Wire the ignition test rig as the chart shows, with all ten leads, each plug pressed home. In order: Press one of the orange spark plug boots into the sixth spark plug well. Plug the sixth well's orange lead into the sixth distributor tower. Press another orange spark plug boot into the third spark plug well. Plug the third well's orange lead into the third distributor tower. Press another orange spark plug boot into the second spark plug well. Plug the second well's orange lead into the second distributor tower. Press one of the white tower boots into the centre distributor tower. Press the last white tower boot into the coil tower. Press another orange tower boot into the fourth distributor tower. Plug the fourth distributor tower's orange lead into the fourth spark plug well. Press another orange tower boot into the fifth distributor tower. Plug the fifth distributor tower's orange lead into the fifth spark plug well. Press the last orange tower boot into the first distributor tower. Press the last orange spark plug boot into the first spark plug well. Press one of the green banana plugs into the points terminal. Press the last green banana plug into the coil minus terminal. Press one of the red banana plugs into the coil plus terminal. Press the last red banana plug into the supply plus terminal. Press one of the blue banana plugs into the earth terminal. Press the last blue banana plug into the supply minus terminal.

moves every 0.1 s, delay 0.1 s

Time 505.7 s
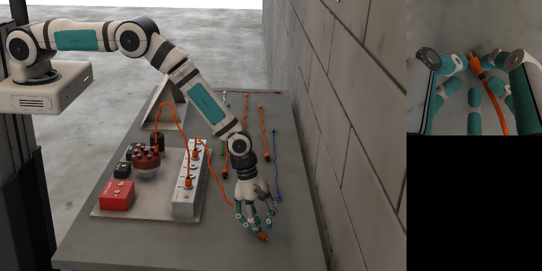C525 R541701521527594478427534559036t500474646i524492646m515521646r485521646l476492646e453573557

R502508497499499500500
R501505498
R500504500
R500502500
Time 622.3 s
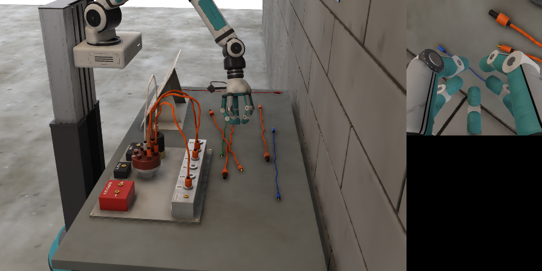C525 R530661620507592461548531582031t500476646i522493646m514519647r486519646l478493646e461529673

R502522504505484508500
R502522503505483507500
R502522503506483507500
R502522504506483506500
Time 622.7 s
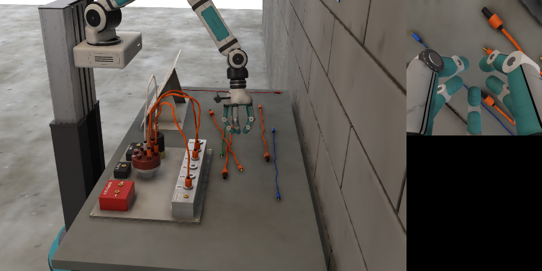C525 R531671622505595470523528593031t500476646i522493646m514519647r486519646l478493646e465536670

R502523504506482505500
R502523504505482505500
R501523503505482504500
R501524503506483503500
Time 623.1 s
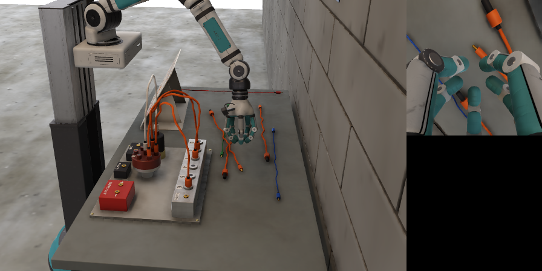C525 R532680624504597478498522598031t500476646i522493646m514519647r486519646l478493646e468542668

R500527501505487503500
R500527501503491502500
R500517501502496501500
hold
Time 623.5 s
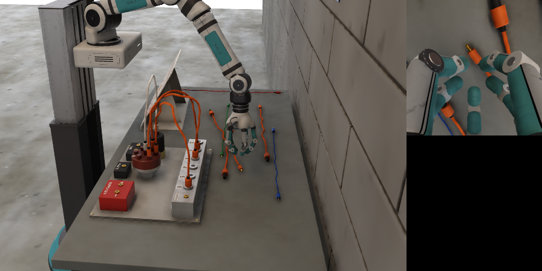C525 R533692625503599485481515597031t500476646i522493646m514519647r486519646l478493646e471553664

R499499500
hold
R499502500
R499513498
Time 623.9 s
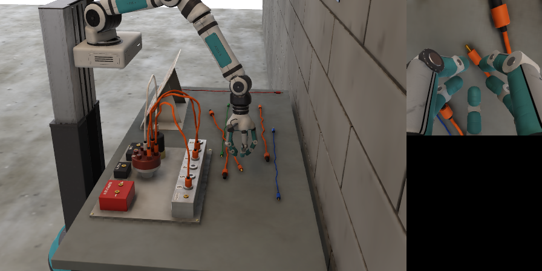C525 R533692624503599485481515597031t500476646i522493646m514519647r486519646l478493646e471553664

R499526496
R499528496
R500522497
R499514499499500499500
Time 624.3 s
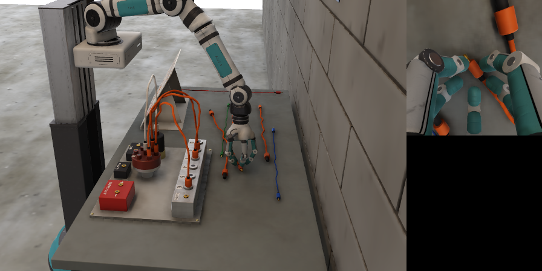C525 R533703623502599486481515597031t500476646i522493646m514519647r486519646l478493646e473563662

R499510500
R499506501
R499504500
Rt500501500
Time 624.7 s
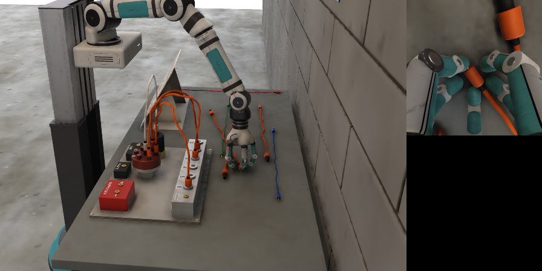C525 R533706623503599485481516597031t500476646i522493646m514518646r486519646l478493646e473565662

Ri499500500m499499500r501499500l501500500
Rt500505500i496501500m497497500r502497500l504501500
R499502500498500500500t500501500
R498502501492500499500t500499500i495501500m498497501r502497501l504501500
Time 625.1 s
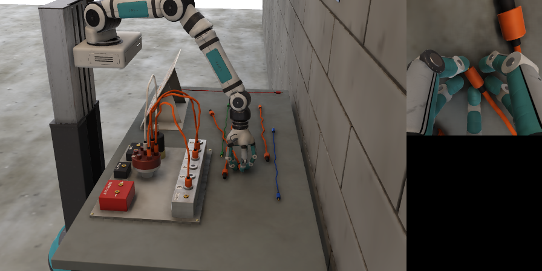C525 R533706622503599484481516597027t500477647i521493647m512516646r487517646l480493646e474566662

R497502503487500498500i495501500m501501500r499501500l504502500
R498502504486500497500i495502500l504502500
R498502504486500497500t500501500i495502500r499503501l505502500
R498501504485500497500i495502500l505501500
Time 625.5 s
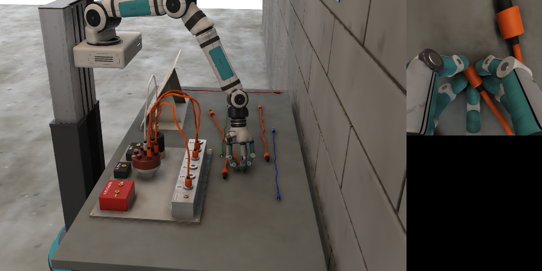C525 R533706623507594465482535592025t500475647i514495647m511514645r488515645l485495647e476563668

R497501505484500497500i495502500r499504502l503501500
R497501505483500497500t500507497i491503495m496496498r504497498l509503495
R498501505484500497500t500517491i478507484m488485490r512486490l522507485
R498501504488500498500t500524485i468510472m482477480r519477480l532510473
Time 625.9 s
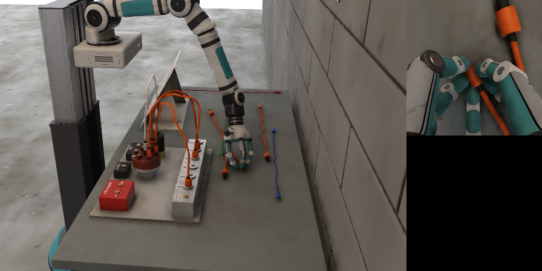C525 R533706624510584447484554583022t500478646i512497647m511513644r488513644l486496647e478564673

R499500502493500498500t500524485i467510471m482477478r519477478l533510471
Rt500516489i467510470m482478478l534511470
Rt500516490m481479479l533511471
R499499500499500500500r519479479
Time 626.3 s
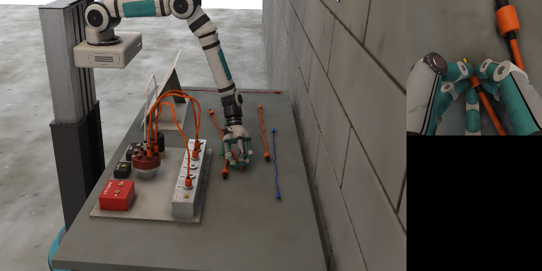C525 R533706625512579440485561578015t500484643i511497646m510511643r489511643l488496646e480566677

hold
hold
hold
R499495500
R499491500
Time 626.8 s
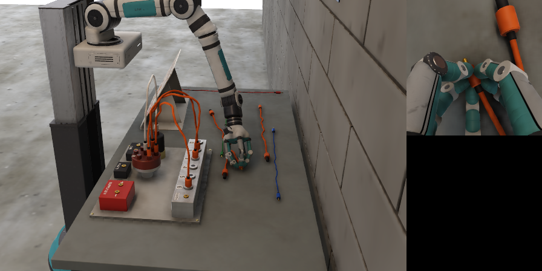C525 R533706625512579439485562577015t500484643i511497646m510511643r489511643l488496646e480566677

R498485500
R498481500t500515491i467511471m480480479r520479479l533512471
R500475500
R499474500
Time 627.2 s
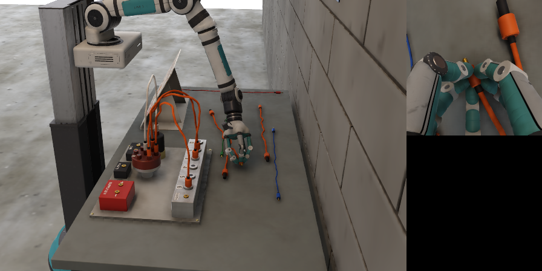C525 R532699625512579439485562577015t500484643i511497646m510511643r489511643l487496646e478559677

R499483500
R499494499
Ri467511470r521480478
hold
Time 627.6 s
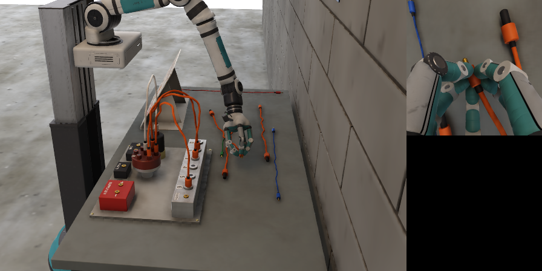C525 R533693625512579439485562577015t500484643i511497646m510511643r489511643l487496646e477555678

R499496501t500513492i470510474m480482481r520482481l530512474
R498482504500499500500t500511494i472509477m481484483r519484484l528511477
R497467509500498499500t500509495i474509479m482485485r518485485l526510479
R496456517500498498500t500508496i475508480m483486486r517486486l525510480
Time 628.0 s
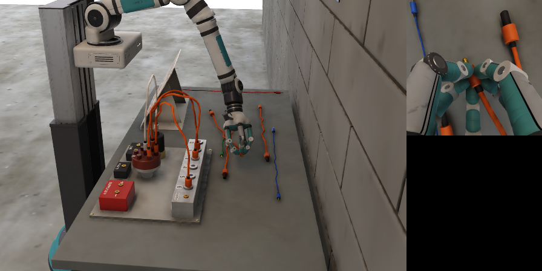C525 R532689626513579439484562577015t500484643i511497646m510511643r489512643l487496646e475548679

R494452524500499498500t500507496i476508481m484487487r517487487l524510481
R494451527499501498500t500506497i477508482m484488487r516487488
R493452527499503497500i476508481m484488488r516488488l525510481
R493453528500503496500l524510481
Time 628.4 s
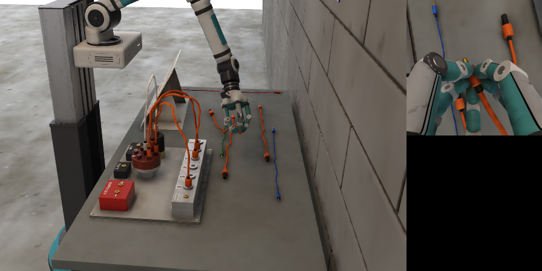C525 R530668636516577439486563576016t500484644i512497646m510512643r489512643l487496646e467531688

R493453528500503496500t500505498
R493452528500503495500i476508482m484488488
R494452528500503495500i477508482l524510482
R494453528501503494500
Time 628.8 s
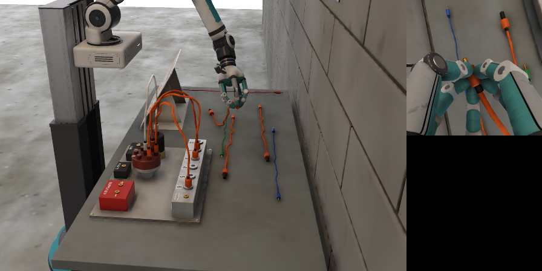C525 R528648649520576438494564577016t500484644i512497646m510512643r489512643l487497646e455516696

R493453528501503494500t500504498
R493453528502503493500
R493452528502503492500m483488487
R493452527503503491500
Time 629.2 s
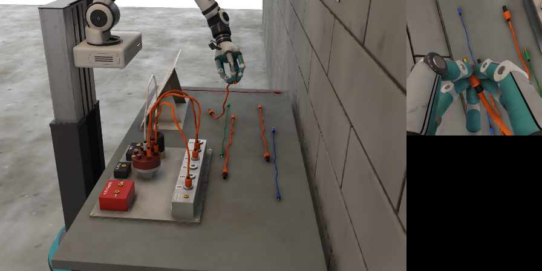C525 R525628661525575438504563578016t500484644i512497646m510512643r489512643l487496646e439504702

R493451526503503491500
R492450523504503491500m484489488
R492449519504504490500
R491448513505506489500m483488487
